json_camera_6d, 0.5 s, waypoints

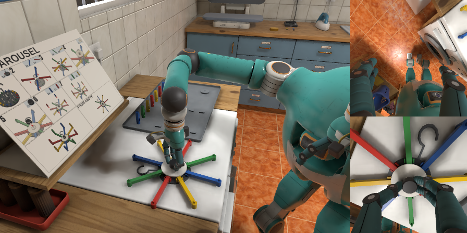R -3 151 786, 0 84 54, -38 -50 78, 21, tips 0 -19 144, 12 18 146, -12 20 146. L 328 132 503, 0 84 54, -51 -46 72, 126, tips 0 75 145, 12 -74 147, -12 -74 147. Base. Camera 589, -1 -84 -54
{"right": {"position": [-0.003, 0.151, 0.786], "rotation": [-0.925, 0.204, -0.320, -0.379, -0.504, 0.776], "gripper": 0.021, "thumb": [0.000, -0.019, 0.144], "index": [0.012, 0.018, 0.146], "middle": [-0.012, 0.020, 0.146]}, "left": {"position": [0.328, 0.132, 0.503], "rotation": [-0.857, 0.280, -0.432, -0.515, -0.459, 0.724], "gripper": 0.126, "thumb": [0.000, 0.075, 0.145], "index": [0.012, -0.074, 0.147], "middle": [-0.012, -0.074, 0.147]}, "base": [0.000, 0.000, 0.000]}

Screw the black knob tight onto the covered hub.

{"right": {"position": [-0.003, 0.154, 0.789], "rotation": [-0.723, -0.374, 0.581, 0.691, -0.391, 0.608], "gripper": 0.006, "thumb": [0.000, 0.005, 0.134], "index": [0.012, 0.000, 0.139], "middle": [-0.012, 0.000, 0.139]}, "left": {"position": [0.328, 0.132, 0.503], "rotation": [-0.857, 0.280, -0.432, -0.515, -0.458, 0.725], "gripper": 0.126, "thumb": [0.000, 0.075, 0.145], "index": [0.012, -0.074, 0.147], "middle": [-0.012, -0.074, 0.147]}, "base": [0.000, 0.000, 0.000]}
